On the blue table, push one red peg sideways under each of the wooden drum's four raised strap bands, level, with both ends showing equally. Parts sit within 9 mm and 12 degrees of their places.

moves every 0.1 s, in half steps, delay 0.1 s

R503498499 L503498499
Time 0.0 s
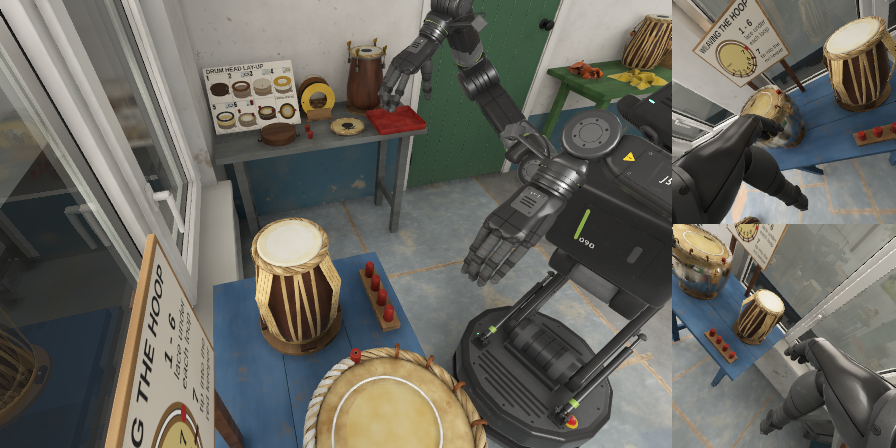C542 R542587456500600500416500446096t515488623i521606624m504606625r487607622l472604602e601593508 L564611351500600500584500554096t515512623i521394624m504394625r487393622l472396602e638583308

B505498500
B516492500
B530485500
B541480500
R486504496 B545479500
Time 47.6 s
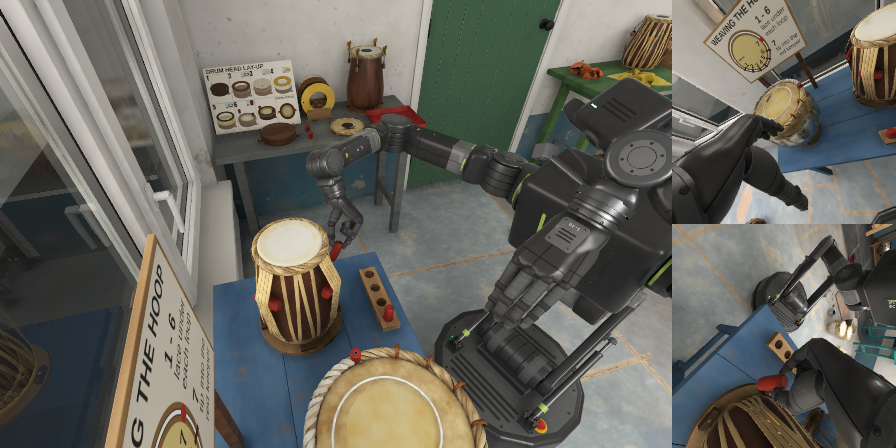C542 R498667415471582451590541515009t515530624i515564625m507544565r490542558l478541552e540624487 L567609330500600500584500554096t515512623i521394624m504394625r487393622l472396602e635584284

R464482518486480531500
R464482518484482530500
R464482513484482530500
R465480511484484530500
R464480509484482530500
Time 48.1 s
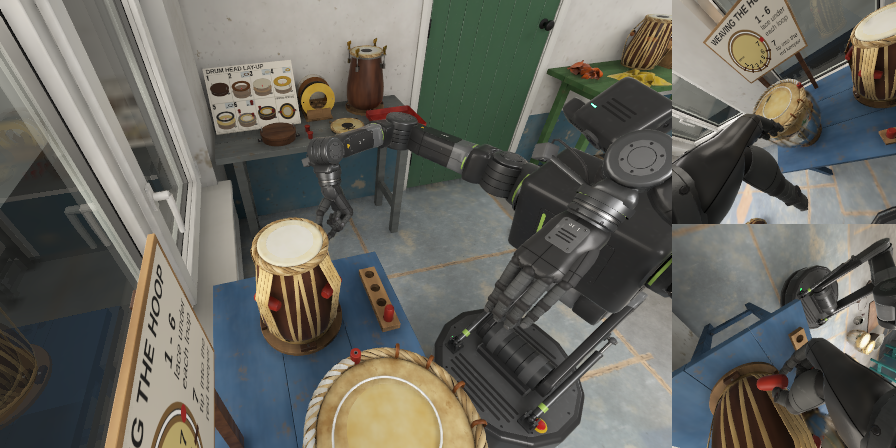C542 R487662419460563433570568521009t515530624i515564625m507544565r490542558l478541552e545626493 L567609330500600500584500554096t515512623i521394624m504394625r487393622l472396602e635584284

R463480508485482528500
R463480503485482528500
R462480500484482530500
R466482498484482530500
R465482495485484528500
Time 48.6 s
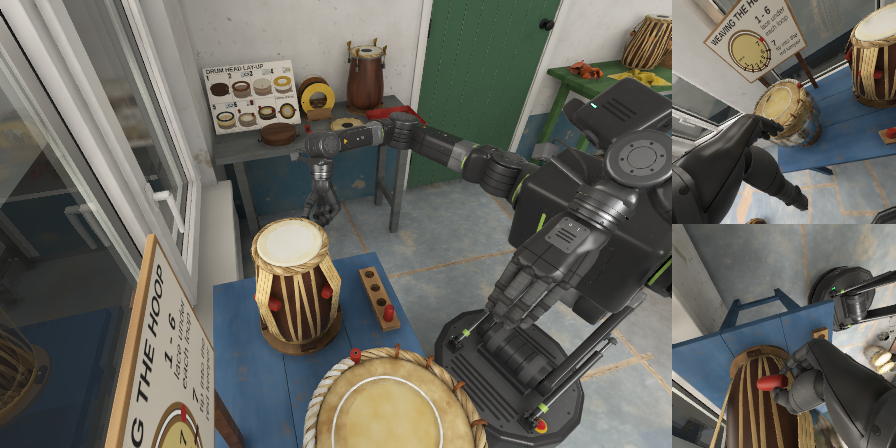C542 R477657419458542419547586520009t515530624i515564625m507544565r490542558l478541552e547627496 L567609330500600500584500554096t515512623i521394624m504394625r487393622l472396602e635584284

R467484492485484528500
R468484490485484528500
R470484489486484527500
R472486488487484525500
R474488484487484525500
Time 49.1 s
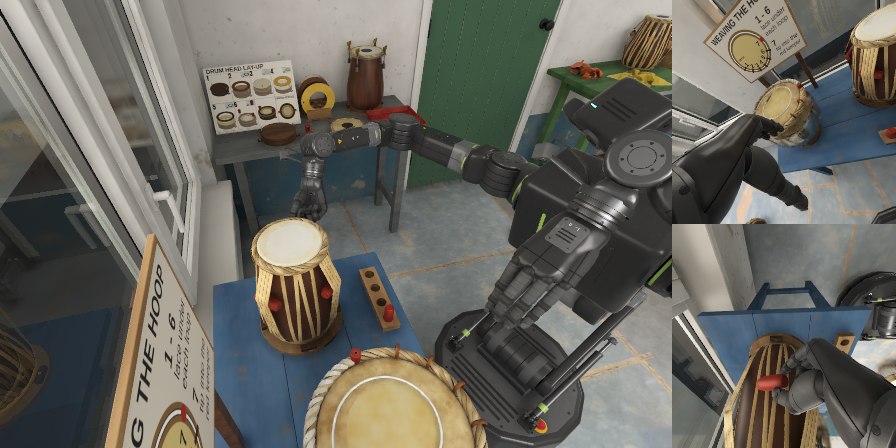C542 R468653417463522410523596514009t515530624i515564625m507544565r490542558l478541552e547628496 L567609330500600500584500554096t515512623i521394624m504394625r487393622l472396602e635584284

R477490484485484524500
R480492483487486522500
R483492482488486523500
R486494484490488520500
R491498488492492516500
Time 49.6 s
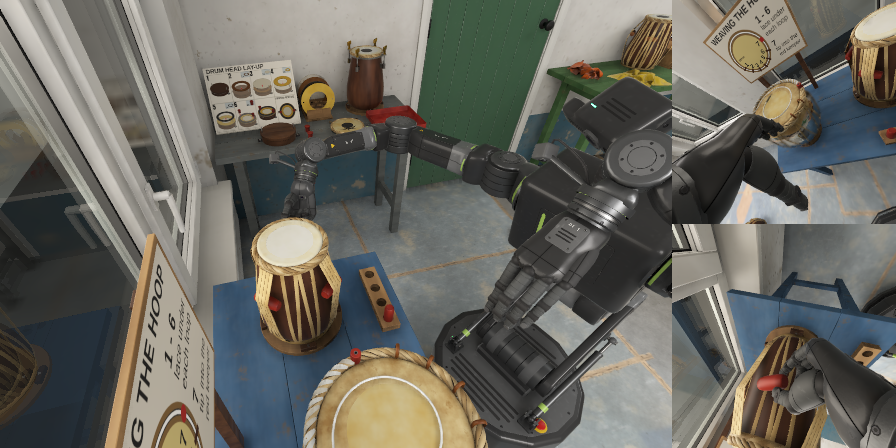C542 R462651412473505404502600505009t515530624i515564625m507544565r490542558l478541552e545629494 L567609330500600500584500554096t515512623i521394624m504394625r487393622l472396602e635584284

R497498493495496509500
R502496497498498503500
hold
R503496499
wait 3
R504496498
hold
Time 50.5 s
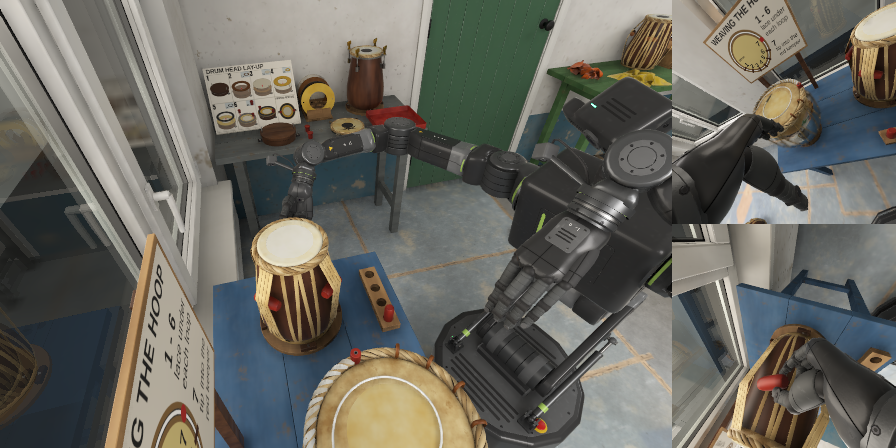C542 R461651411476501403497600502009t515530624i515564625m507544565r490542558l478541552e545630493 L567609330500600500584500554096t515512623i521394624m504394625r487393622l472396602e635584284

hold
R503496499
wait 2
R498496492e492490493
R493496484e488494486
R490496478501500498500e482496480
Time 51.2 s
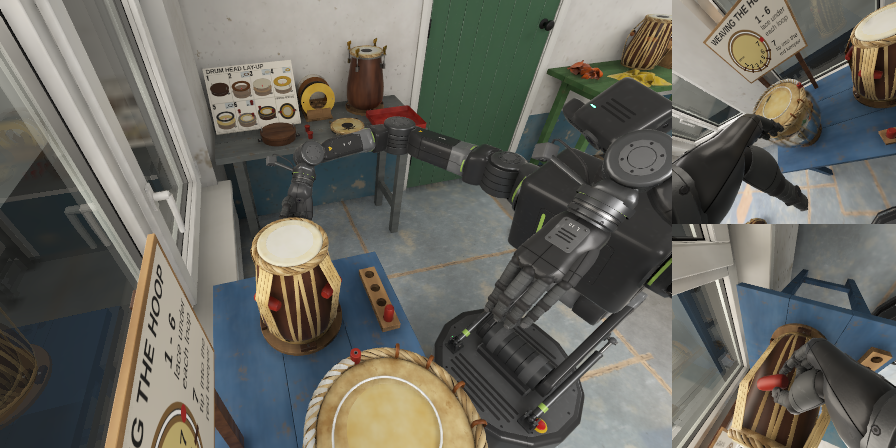C542 R461651410476501403497600502009t515530624i515564625m507544565r490542558l478541552e544629493 L567609330500600500584500554096t515512623i521394624m504394625r487393622l472396602e635584284

R490498478
R490498478
R490496475
R488496474
R488496474
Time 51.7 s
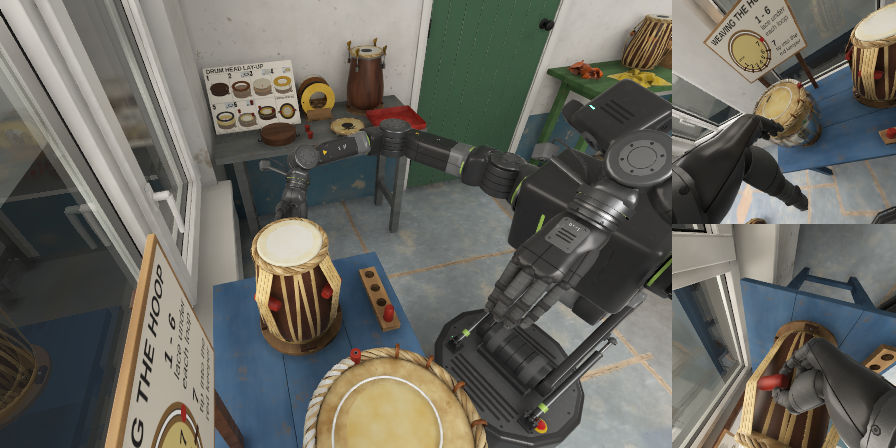C542 R458651405476502403498600503009t515530624i515564625m507544565r490542558l478541552e541629488 L567609330500600500584500554096t515512623i521394624m504394625r487393622l472396602e635584284

R488496474
R490496475
R492498479
R493502484
R496504491
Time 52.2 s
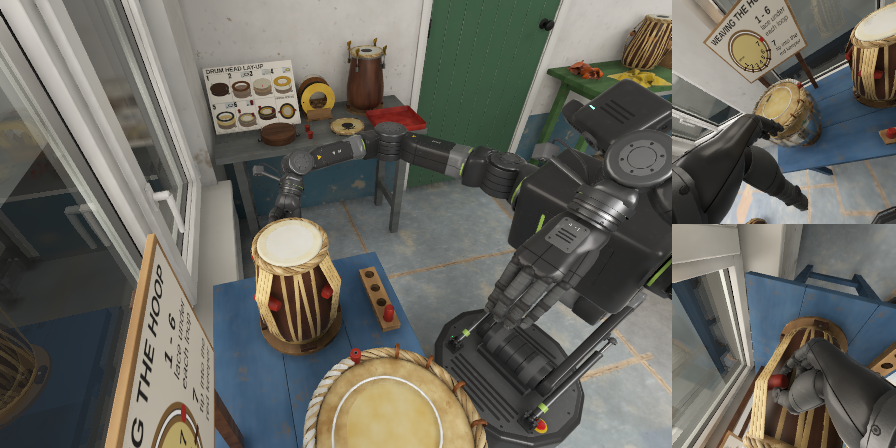C542 R454651399476502403498600503009t515530624i515564625m507544565r490542558l478541552e537629483 L567609330500600500584500554096t515512623i521394624m504394625r487393622l472396602e635584284

R497506493
R500506496
R501506498
R503502499
hold
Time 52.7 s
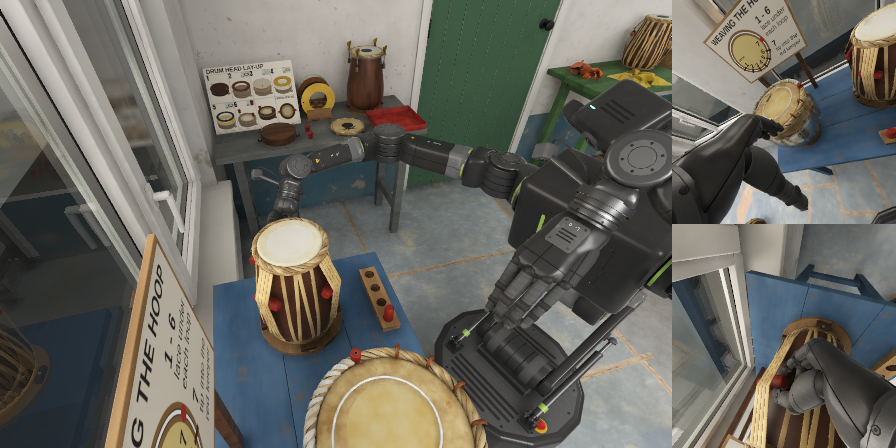C542 R453653397476502403498600502009t515529624i516563625m507544565r490542558l478541552e536629481 L567609330500600500584500554096t515512623i521394624m504394625r487393622l472396602e635584284

R503500499
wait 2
Rt501504499i500497499
Rt500501500i500501500
Rt500499500
Rt500499500i500502500
Rt500499500i500503500
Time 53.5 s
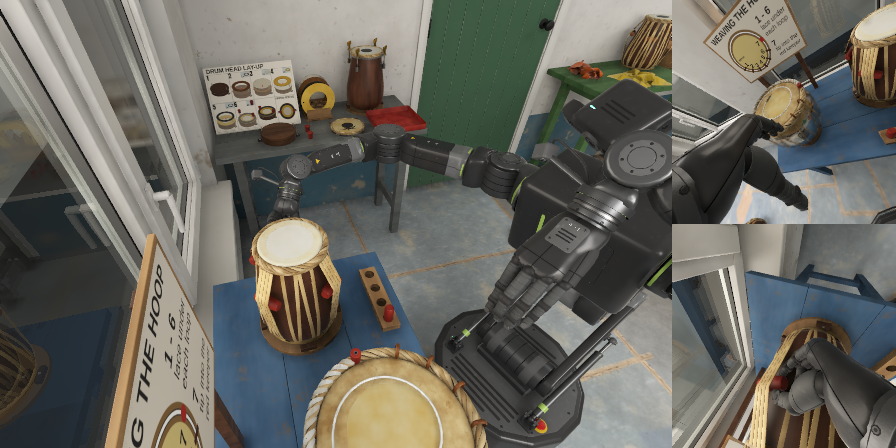C542 R453653397476502403498600502011t515527624i516563625m507544564r490542558l478541552e536629481 L567609330500600500584500554096t515512623i521394624m504394625r487393622l472396602e635584284

Rt500498500i500503500
Rt501495499i500506500m500499503r500500502l500499502
R503496499m500500506r500500504l500499504
Rt500498500m500499507r500499503l500499503
Rm499500506
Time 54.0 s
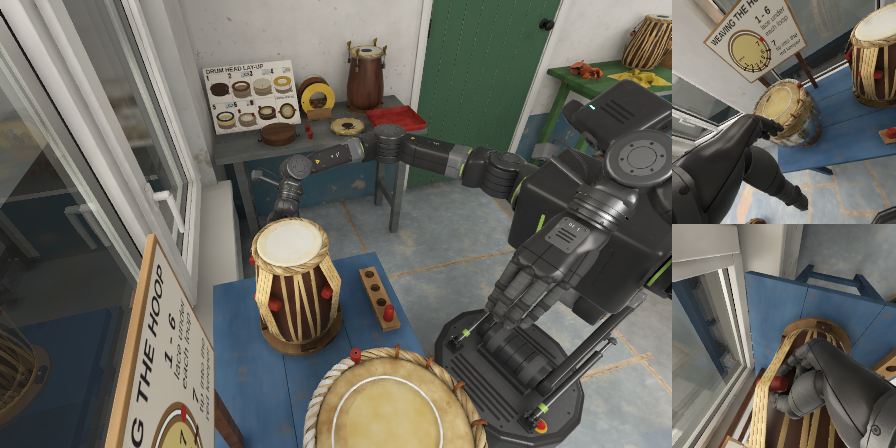C542 R453653397476502403498600503019t515522624i516569625m507544568r490542560l478540554e536629481 L567609330500600500584500554096t515512623i521394624m504394625r487393622l472396602e635584284

R506496506i500501500r500500502l500500502
R511494513r500500502
R516492524i499500500m500500501
R517492529r500500502l501500502
R519492535
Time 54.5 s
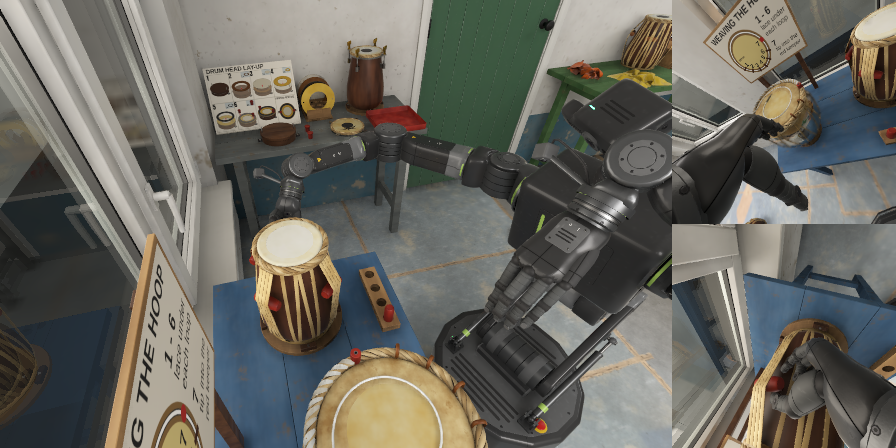C542 R455653400476502403498600503021t515522624i515571625m506543573r490541563l478540557e537629483 L567609330500600500584500554096t515512623i521394624m504394625r487393622l472396602e635584284

R523490540r500500502
R524488541l500499501
R524488541r500499501
R519490530
hold
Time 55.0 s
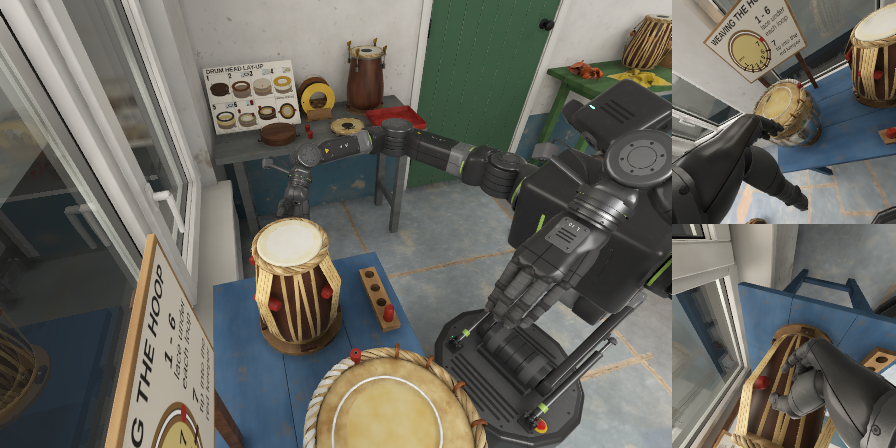C542 R459651409475502403498600503021t515522624i515571625m506543574r490541565l479539559e543629491 L567609330500600500584500554096t515512623i521394624m504394625r487393622l472396602e635584284

hold
hold
hold
R513498498502502492500
R523498497504506486500
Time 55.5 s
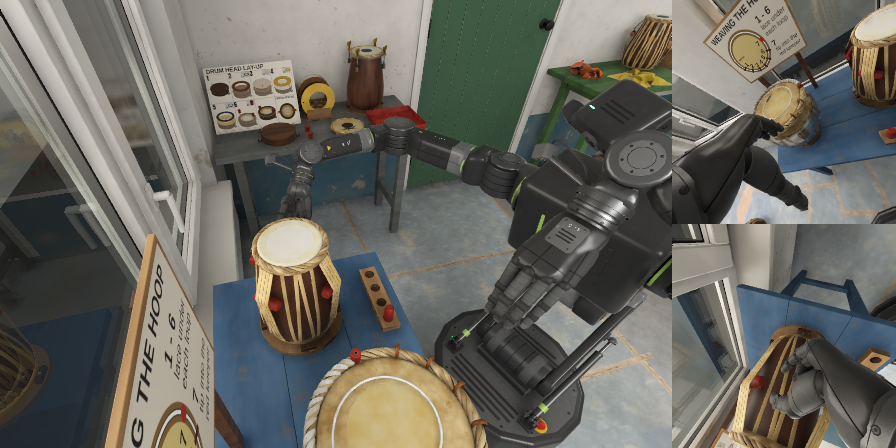C542 R461651411476502403498600503021t515522624i515571625m506543574r490540566l478539559e544629492 L567609330500600500584500554096t515512623i521394624m504394625r487393622l472396602e635584284

R535498500506510478500
R544498505509512473500
R552496511508514467500
R560494513507514465500
R565492516507516465500
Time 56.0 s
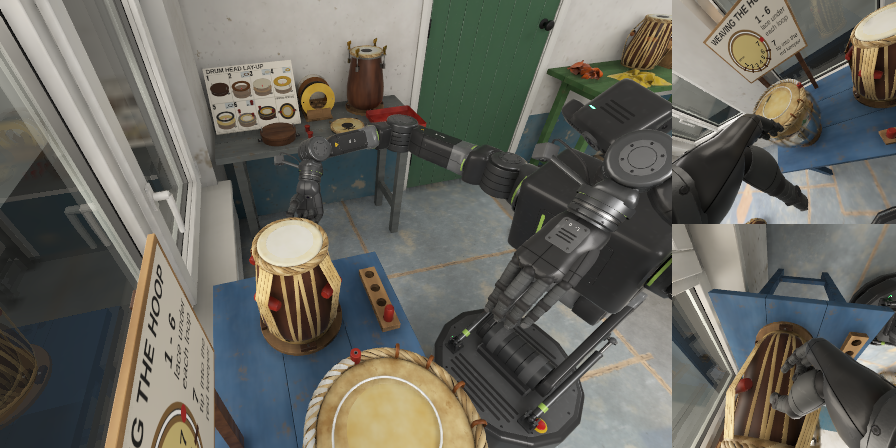C542 R469651412469513406518598507020t515522624i515571625m506543574r490540566l478539559e547628495 L567609330500600500584500554096t515512623i521394624m504394625r487393622l472396602e635584284

R567492513507516465500
R568494508509516466500
R569496502509514466500
R569500495509514466500
R566502488509514466500
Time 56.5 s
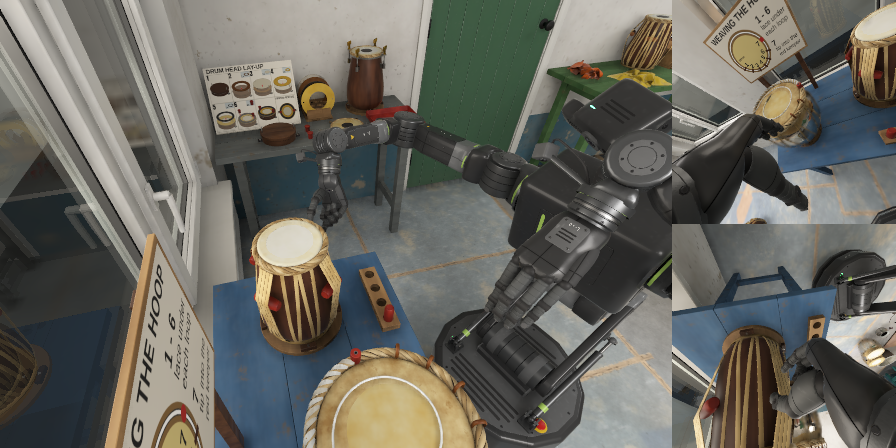C542 R483651415462528412545589509020t515522624i515571625m506543574r490540566l478539559e552628500 L567609330500600500584500554096t515512623i521394624m504394625r487393622l472396602e635584284

R565504481511514467500
R568506473511514467500
R571510464512514465500
R571514456512514465500e481490486
R569520448515514464500
